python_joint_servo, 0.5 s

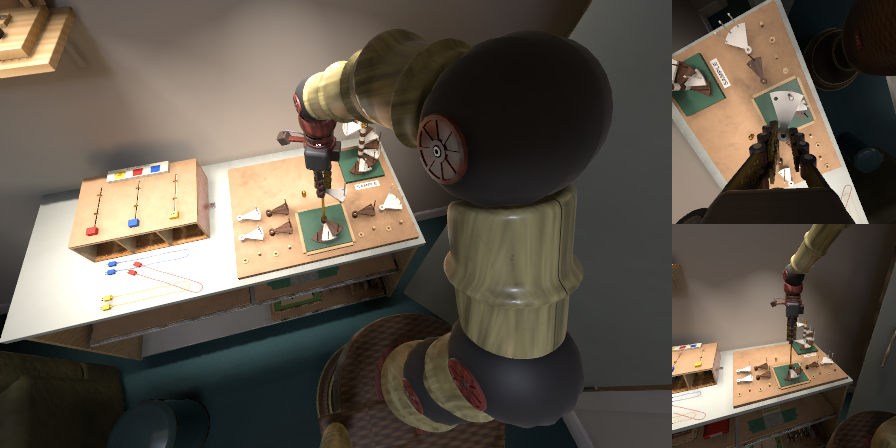R joints -14 2 25 100 0 52 123, 523 126 239, 1 0 -100, -95 32 -1, 17. Torso joints 251. Camera 42 180 876, 49 -10 -86, -19 -98 0
arm.servo_j([-0.249, 0.033, 0.438, 1.751, 0.000, 0.902, 2.150])
arm.gripper.move(0.017)
torso.move(0.251)

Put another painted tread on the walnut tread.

arm.servo_j([-0.250, 0.045, 0.450, 1.753, 0.000, 0.877, 2.151])
arm.gripper.move(0.000)
